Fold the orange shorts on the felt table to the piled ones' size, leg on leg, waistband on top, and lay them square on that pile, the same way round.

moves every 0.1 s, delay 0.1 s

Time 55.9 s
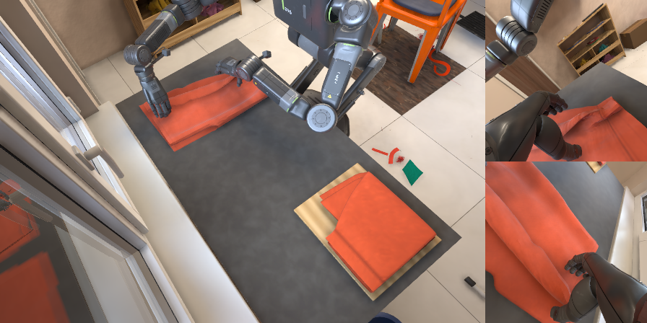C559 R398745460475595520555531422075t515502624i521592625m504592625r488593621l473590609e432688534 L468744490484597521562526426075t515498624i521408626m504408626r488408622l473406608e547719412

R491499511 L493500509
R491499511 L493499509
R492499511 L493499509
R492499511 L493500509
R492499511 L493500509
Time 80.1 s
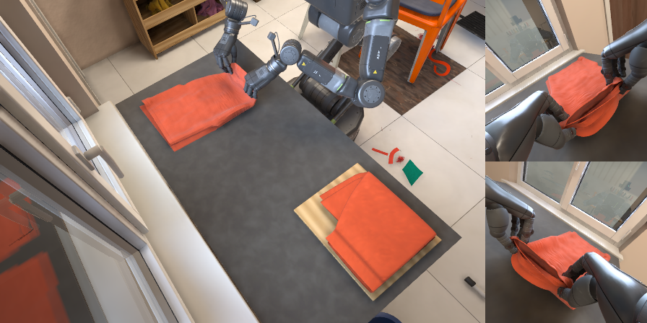C559 R468735492509596476437487423003t516536625i522554627m504553626r487547622l473549609e463713597 L488735463478596515590514541002t517469625i520452625m505451625r488451621l472451609e588723440

R488480492 L490480490
R487480491501501501500 L489480489
R487481490 L489481489
R486480490 L488481488
R486481490m500491496 L488481488
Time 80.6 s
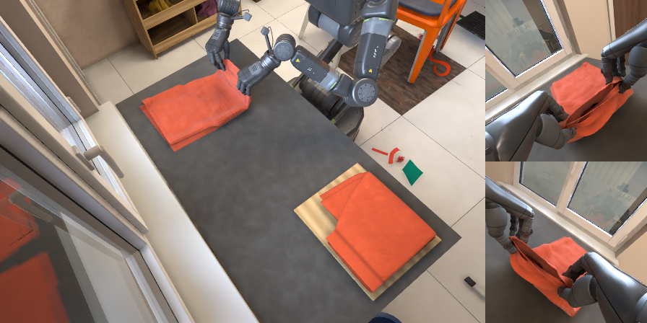C559 R462726487509597476437487424003t516536625i523555627m504553626r487547622l473549609e460709591 L482726458478596515590514541002t517469625i520452625m505451625r488452621l472451609e581719438

R485481490 L487481487
R485482490 L487482487
R485482489 L487482487
R485482489e494488489 L487482487
R486484490 L488484488
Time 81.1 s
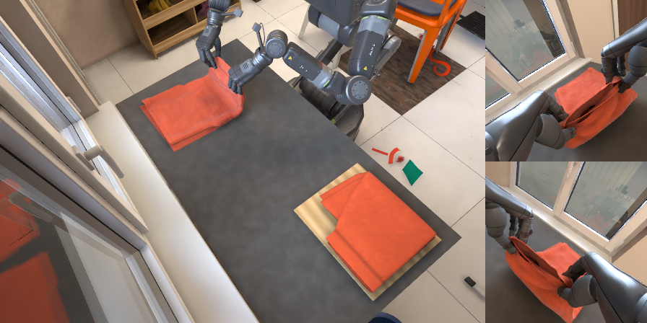C559 R454718482509597476437487424003t516536625i523555627m503553626r487547622l473549609e458704585 L475718453478596515590514541002t517469625i520452625m505451625r488452621l472451609e573713437

R487485491 L489485488
R490488493 L492488490
R492490496 L494490493
hold
R498497500 L500497497499499500500
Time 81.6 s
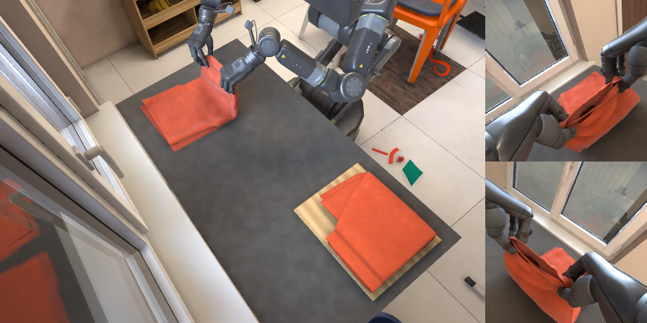C559 R449713478509597476437487424003t516536625i523555627m503553626r487547622l473549609e456700581 L470713449478596515590514541002t517469625i521452625m505451625r488452621l472451609e569710436

hold
hold
hold
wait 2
B505500500
B516500500
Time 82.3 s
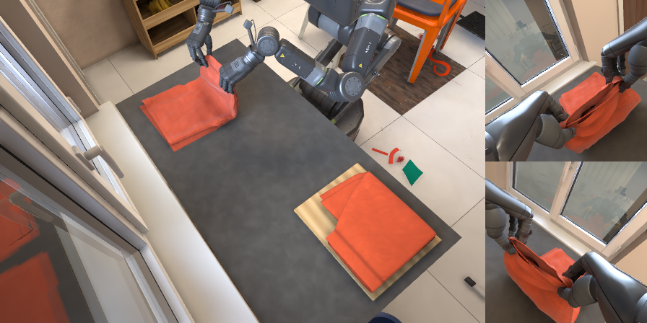C559 R449712478509597476437487424003t516536625i523555627m503553626r487547622l473549609e456700580 L470712449478597515590514542002t517469625i521452625m505451625r488452621l472451609e568710436

R498501501500500500500 B530500500
B542500500
B550499500
B551499500
B548499500
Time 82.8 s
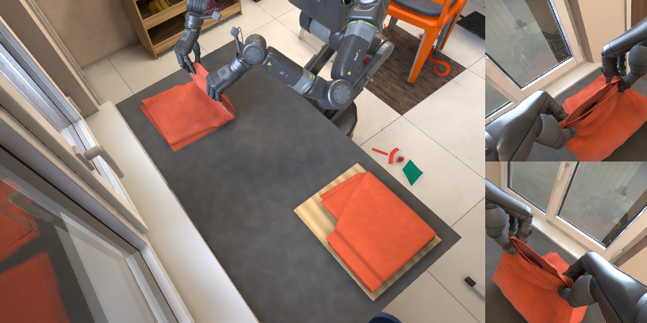C559 R434713466509597476437487424003t516536625i523555627m503553626r487547622l473549609e439700568 L455713437479597515590514542002t517469625i521452625m505451625r488452621l472451609e551710423

R502497503 B539500500
L504497500499500500500 B526500500
L505496501 B512500500
hold
hold
